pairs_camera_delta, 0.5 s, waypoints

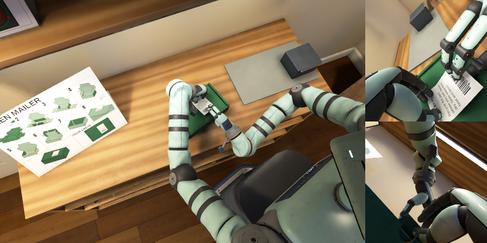R 108 -46 985, -54 -56 62, -30 -56 -77, 9, tips 13 27 104, 17 49 104, 3 49 105. L 70 -95 1014, 1 34 94, -74 64 -22, 22, tips 13 -22 104, 18 -57 105, 3 -56 105. Base. Camera 1826, -3 -33 -94

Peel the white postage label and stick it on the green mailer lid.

R: position x=+1 y=+2 z=+0 rotation rx=-0.1 ry=+0.1 rz=+0.0 grip=-1 thumb thumb_x=+1 thumb_y=+1 thumb_z=+0 index index_x=+0 index_y=+0 index_z=+0 middle middle_x=+0 middle_y=+0 middle_z=+0 | L: position x=-2 y=+3 z=+8 rotation rx=-0.8 ry=-0.6 rz=+0.1 grip=+5 thumb thumb_x=+0 thumb_y=+0 thumb_z=+0 index index_x=+0 index_y=-4 index_z=+1 middle middle_x=+0 middle_y=-7 middle_z=+2 | base forward=+0 left=+0 turn_left=+0.0
